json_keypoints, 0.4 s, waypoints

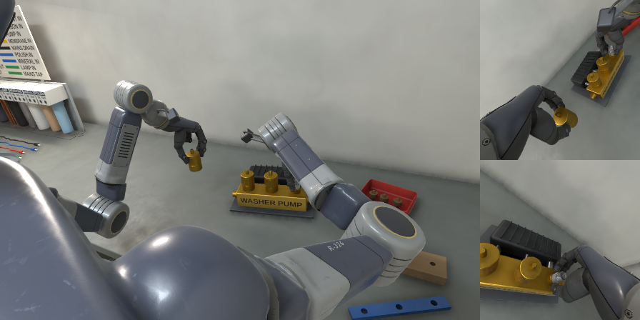R 640 -37 90, 0 0 -100, 100 0 0, 22, tips 14 27 125, 24 63 126, 6 65 125, -10 43 56, -22 42 51. L 532 222 177, 0 0 -100, -99 17 0, 31, tips 16 -23 124, 24 -70 125, 6 -68 126, -10 -43 56, -22 -42 51. Base. Camera -1 -334 594, 69 51 -51, 54 -84 -11
{"right": {"points": [640.3, -37.1, 210.0, 619.0, -37.0, 90.0, 661.2, -37.0, 90.0], "thumb": [13.6, 26.6, 124.6], "index": [23.8, 63.0, 125.6], "middle": [5.8, 64.6, 125.2], "ring": [-10.0, 42.9, 55.8], "little": [-21.9, 41.9, 50.9]}, "left": {"points": [532.5, 222.8, 296.8, 507.3, 226.8, 176.9, 557.1, 218.1, 176.8], "thumb": [16.2, -23.5, 124.1], "index": [23.6, -69.8, 125.1], "middle": [6.1, -68.3, 125.5], "ring": [-9.9, -43.1, 55.8], "little": [-22.0, -42.2, 51.1]}, "base": [0.0, 0.0, 0.000]}

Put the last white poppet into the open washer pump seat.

{"right": {"points": [638.0, -40.2, 251.0, 613.7, -40.1, 131.0, 662.2, -40.2, 131.0], "thumb": [14.9, 25.2, 124.6], "index": [23.8, 68.7, 125.7], "middle": [5.8, 68.2, 125.2], "ring": [-9.9, 40.2, 63.8], "little": [-21.7, 39.3, 57.5]}, "left": {"points": [532.4, 222.5, 297.5, 514.7, 225.2, 177.5, 549.6, 219.1, 177.5], "thumb": [17.1, -39.4, 120.1], "index": [23.4, -61.4, 123.3], "middle": [5.9, -61.8, 123.5], "ring": [-9.9, -43.3, 55.5], "little": [-21.4, -41.8, 51.1]}, "base": [0.1, 0.0, 0.000]}
